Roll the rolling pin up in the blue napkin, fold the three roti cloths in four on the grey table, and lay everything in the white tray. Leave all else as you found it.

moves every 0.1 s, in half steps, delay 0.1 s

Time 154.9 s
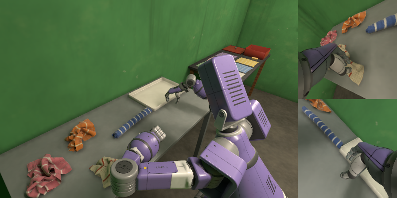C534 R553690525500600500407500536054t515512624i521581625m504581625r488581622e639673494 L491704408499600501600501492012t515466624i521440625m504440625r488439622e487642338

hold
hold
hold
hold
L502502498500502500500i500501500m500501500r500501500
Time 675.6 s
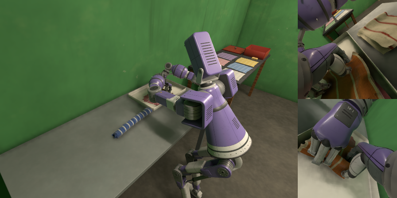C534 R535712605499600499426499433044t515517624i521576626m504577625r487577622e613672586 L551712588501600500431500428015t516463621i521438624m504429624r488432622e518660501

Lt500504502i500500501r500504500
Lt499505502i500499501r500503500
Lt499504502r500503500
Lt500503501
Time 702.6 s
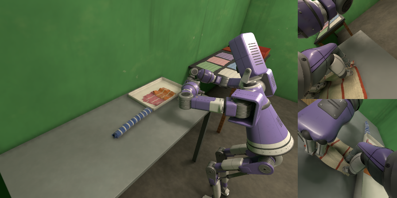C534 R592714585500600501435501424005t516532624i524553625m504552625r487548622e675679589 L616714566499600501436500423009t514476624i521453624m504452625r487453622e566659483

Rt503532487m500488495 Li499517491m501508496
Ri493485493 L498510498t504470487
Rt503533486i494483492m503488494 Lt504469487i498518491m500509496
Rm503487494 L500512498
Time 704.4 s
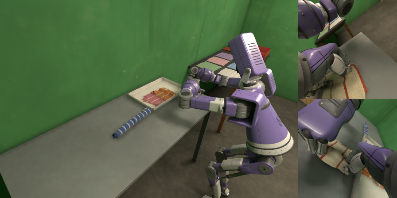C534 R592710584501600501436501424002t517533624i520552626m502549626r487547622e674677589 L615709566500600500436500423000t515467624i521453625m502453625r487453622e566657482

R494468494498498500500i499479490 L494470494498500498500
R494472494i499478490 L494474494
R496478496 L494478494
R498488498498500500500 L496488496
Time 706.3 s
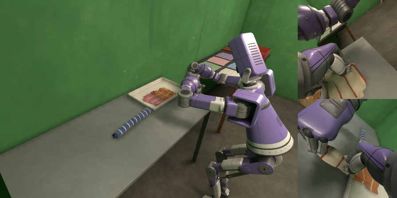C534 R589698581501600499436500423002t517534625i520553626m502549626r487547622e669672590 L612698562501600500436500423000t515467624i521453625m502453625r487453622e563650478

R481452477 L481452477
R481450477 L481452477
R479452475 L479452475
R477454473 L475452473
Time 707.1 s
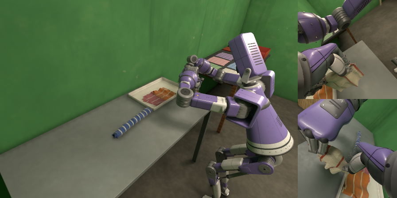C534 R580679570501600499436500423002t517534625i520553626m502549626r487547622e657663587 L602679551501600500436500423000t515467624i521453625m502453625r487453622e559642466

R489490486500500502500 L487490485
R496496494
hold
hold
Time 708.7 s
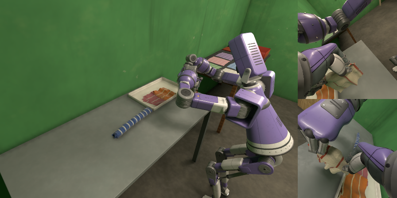C534 R577676566500600499436500423002t517534625i520553626m502549626r487547622e654662585 L599676547501600499436500423000t515467624i521453625m502453625r487453622e558640462

hold
hold
hold
hold
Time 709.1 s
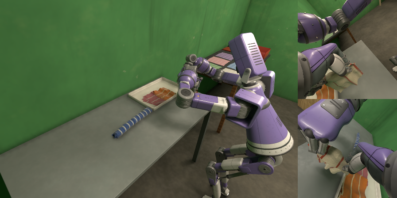C534 R577676566500600499436500423002t517534625i520553626m502549626r487547622e654662585 L599676547501600499436500423000t515467624i521453625m502453625r487453622e558640462

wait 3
B503500500
B513500500
B527501501
B540501501
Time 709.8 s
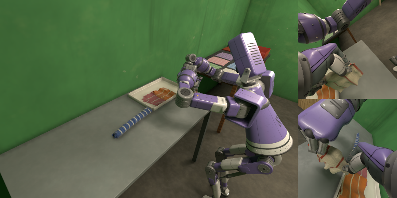C534 R575675567500600500436500423002t517534625i520553626m502549626r487547622e653662587 L598676549500600500436500423000t515467624i521453625m502453625r487453622e557640463

B541500501
L498502502 B531500500
B515500500
hold
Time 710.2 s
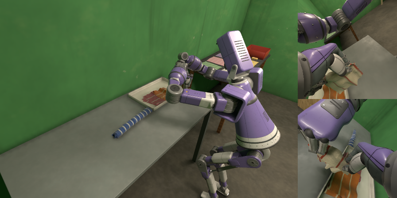C534 R562677578500600499436500423002t517534625i520553626m502549626r487547622e641662596 L585677559501600499436500423000t515467624i521453625m502453625r487453622e545640472

B499500500
B501500500
B503500500
B504500500
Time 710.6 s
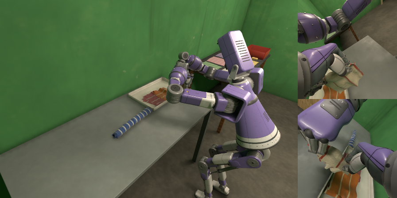C534 R562676577500600500436500423002t517534625i520553626m502549626r487547622e640661597 L586676559501600500436500423000t515467624i521453625m502453625r487453622e545640473

B506500500
B507500500
B507500500
B508500501
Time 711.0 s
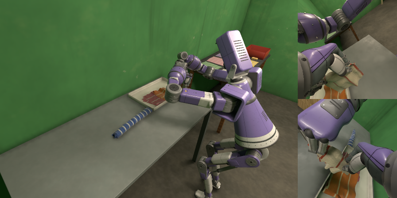C534 R561676579500600499436500423002t517534625i520553626m502549626r487547622e638662598 L584676560501600499436500423000t515467624i521453625m502453625r487453622e543640474

B509500501
B509500500
B509500500
B510500500
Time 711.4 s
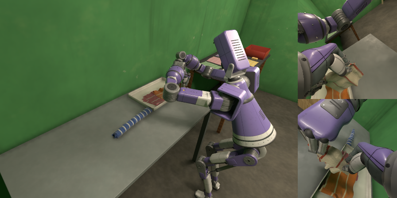C534 R558676581500600499437500423002t517534625i520553626m502549626r487547622e636662600 L581676562501600499436500423000t515467624i521453625m502453625r487453622e540640476

B511500500
B511500500
B511500500
B511500500
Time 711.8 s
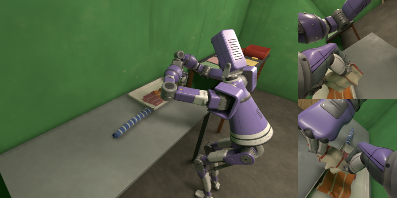C534 R554676584500600499437500423002t517534625i520553626m502549626r487547622e632662603 L577676565501600499436500423000t515467624i521453625m502453625r487453622e537640479

B511500500
B512500501
B512500501
B512500500
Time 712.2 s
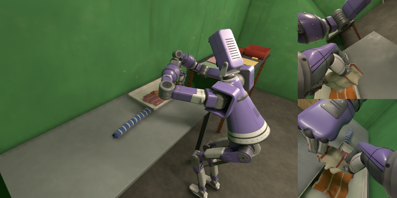C534 R551676586500600499437500423002t517534625i520553626m502549626r487547622e629662606 L574676567501600499436500423000t515467624i521453625m502453625r487453622e534640482

B511500500
B510500500
B510500500
R500500500 B510500500
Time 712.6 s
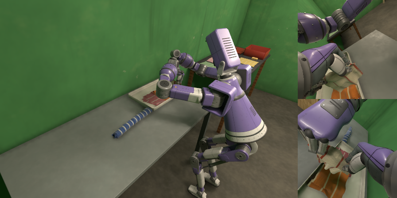C534 R547676589500600499437500423002t517534625i520553626m502549626r487547622e625662609 L570676571501600499437500423000t515467624i521453625m502453625r487453622e530640485

B509500500
B508500500
B507500500
B507500501
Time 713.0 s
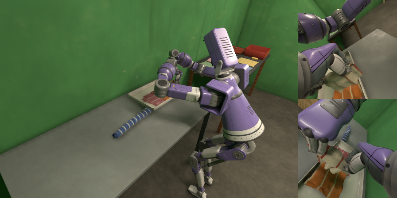C534 R544676592500600499437500423002t517534625i520553626m502549626r487547622e622662611 L568676573501600499437500423000t515467624i521453625m502453625r487453622e527640487

B506500500
B505500500
B504500500
B503500500
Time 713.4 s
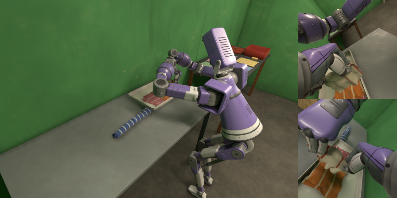C534 R542676593500600499437500423002t517534625i520553626m502549626r487547622e620662613 L566676575501600499437500423000t515467624i521453625m502453625r487453622e525640489

B502500500
hold
hold
hold
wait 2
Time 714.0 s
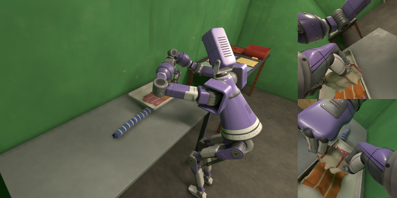C534 R542676593500600499437500423002t517534625i520553626m502549626r487547622e619662613 L565676575501600499437500423000t515467624i521453625m502453625r487453622e524640489

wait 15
R484502503 L484502503
R468504509500502500500 L466504507500502500500
R453508512502504500500 L452510510500504500500
R449512514502504500500 L449514512
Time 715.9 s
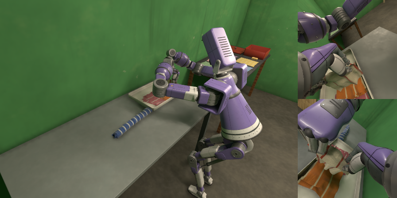C534 R538677594500600499436500423002t517534625i520553626m502549626r487547622e617660612 L561677576501600500436500423000t515467624i521453625m502453625r487453622e524641489

R462518510 L462520510502502502500
R478524507500502502500 L476522507
R492532506498502502500 L490530504498500502500
R500538504498502504500 L500538504496500504500
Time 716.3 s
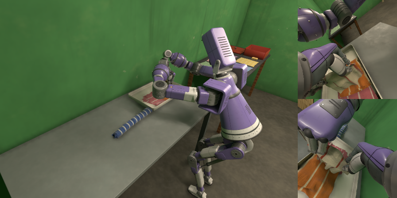C534 R531681596500600500435500424002t517534625i520553626m502549626r487547622e612658608 L553681578500600500435500424000t515467624i521453625m502453625r487453622e524644489

R504536506496500506500 L506538504496500506500
R506534506494500506500 L508534506496500506500e503502516
R510528510494500506500 L510528512494500506500e505500522
R515526517494500504500 L513524517494500506500e507498530
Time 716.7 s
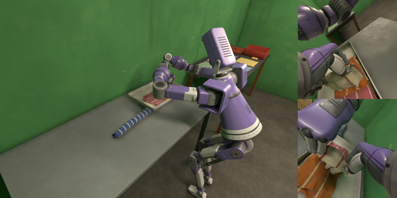C534 R531688597497600496435495425002t517534625i520553626m502549626r487547622e614664609 L554688578497600496435495424000t515467624i521453625m502453625r487453622e525646491

R517522521494500504500 L517522519494500504500e507500528
R519518523496500506500 L519518521496500504500
R521514523496500506500 L521514525496500504500
R523514527496500504500 L523512527496500506500
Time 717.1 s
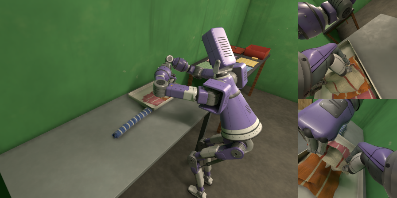C534 R535692601493599493435490425002t517534625i520553626m502549626r487547622e619668611 L558692582494600493435490425000t515467624i521453625m502453625r487453622e526646497

R523514529494500504500 L525512529496500506500
R523514529496500504500 L523514527496500504500
R523514527494500504500 L523516527496500504500
R523516525494500504500 L523516525494500504500
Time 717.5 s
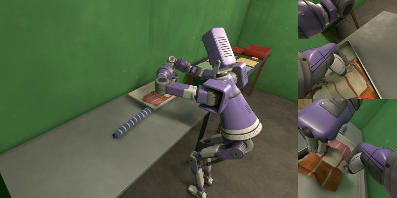C534 R539695607490599489435485425002t517534625i520553626m502549626r487547622e624671613 L562695588491599489436486425000t515467624i521453625m502453625r487453622e529646505

R523516525496500504500 L523516525496500504500
R521516525496500504500 L521516525496500504500
R519516523 L519516523
R519520521500500500500 L519518523e515500527
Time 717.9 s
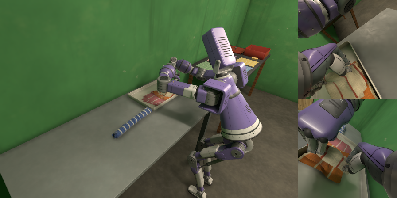C534 R544698612487598485436481426002t517534625i520553626m502549626r487547622e628674614 L567698593488598485436481426000t515467624i521453625m502453625r487453622e532647513

R517520521 L517518521502500500500
R517518521502500498500 L517518519
R515516519502500498500 L515518517502500498500
R515518517502500498500 L515518517504500498500
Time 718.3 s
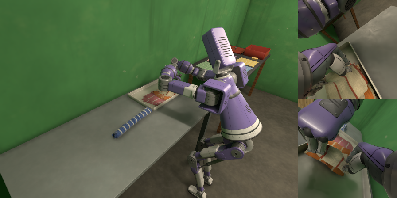C534 R547702616488598486436482426002t517534625i520553626m502549626r487547622e631675615 L570702597488598486436482426000t515467624i521453625m502453625r487453622e535648517

R513516515504500496500 L513516517504500496500
R511514514504500494500 L513514515504500496500
R510512512506500494500 L510514512506500494500
R510514512506500494500 L510512510508500494500
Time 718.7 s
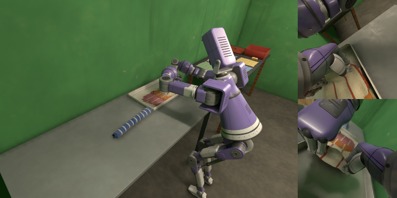C534 R550705620491599489435485425002t517534625i520553626m502549626r487547622e632675616 L573705601490599489435485425000t515467624i521453625m502453625r487453622e537651520

R508510508506500494500 L506508508508500494500
R506506506506500496500 L506506506
L502504504502500496500
hold
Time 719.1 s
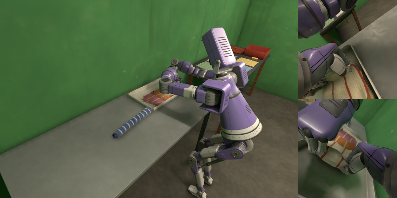C534 R551707621494600493435491425002t517534625i520553626m502549626r487547622e633675616 L574707602494600493435491425000t515467624i521453625m502453625r487453622e537654519

L500500500
hold
R500500500
hold
hold
R502500500
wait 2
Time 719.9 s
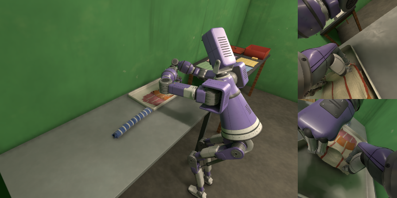C534 R552707622494600493435491425002t517534625i520553626m502549626r487547622e633675616 L575707603495600493435491425000t515467624i521453625m502453625r487453622e537654519

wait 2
R500500500500500498500
R500502502 L500502502
R502504504502500498500 L502506504502500500500
R502508506502500498500 L504508504504500498500
R502510504504500496500 L504510504504500496500
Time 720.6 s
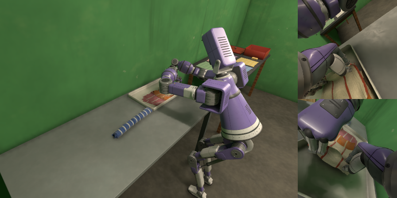C534 R552708622495600494435492425002t517534625i520553626m502549626r487547622e633675616 L575708603495600494435492424000t515467624i521453625m502453625r487453622e537654519

R502510502504500496500 L502510502504500496500
R500510500504500496500 L500510500504500496500
R500510500504500496500 L498510498
R498510498504500496500 L498510498504500498500
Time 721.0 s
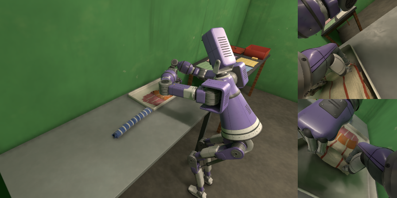C534 R552710623497600496435495424002t517534625i520553626m502549626r487547622e632675616 L575710603497600497435496424000t515467624i521453625m502453625r487453622e537657518

R496508498 L498510498504500496500
R496506496502500498500 L498506496
L498504498
hold
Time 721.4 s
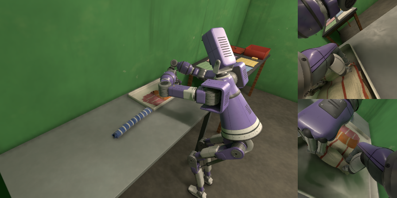C534 R552711622499600498435498424002t517534625i520553626m502549626r487547622e631675615 L575711603499600499435499424000t515467624i521453625m502453625r487453622e536659517

hold
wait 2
R500504500 L500502500
L500504500
L500506500
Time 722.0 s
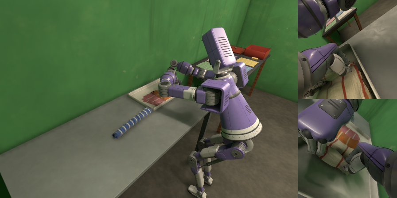C534 R552711622499600499435499424002t517534625i520553626m502549626r487547622e631675615 L575712603499600499435499424000t515467624i521453625m502453625r487453622e536659516

R502506500 L500506500
L500506500
hold
R500504502 L500504500
